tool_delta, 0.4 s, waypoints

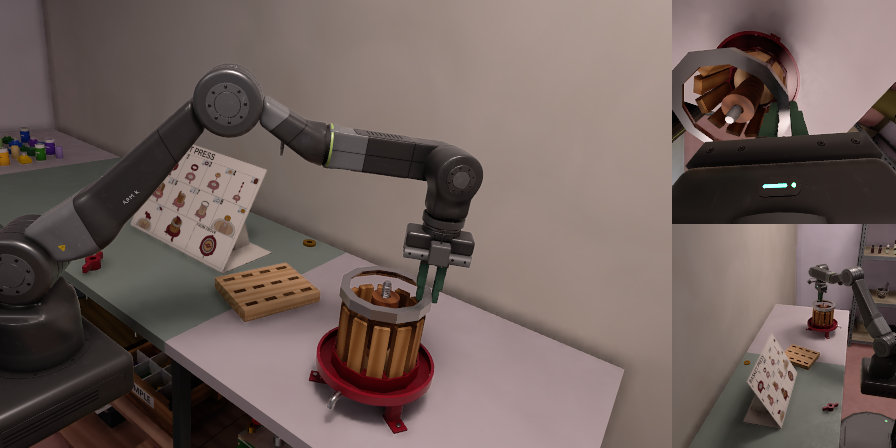R 209 420 751, -1 100 1, 99 1 -13, 15. Base. Camera 643, 4 38 93, 99 -11 0

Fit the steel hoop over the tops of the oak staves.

R501500505501499499485
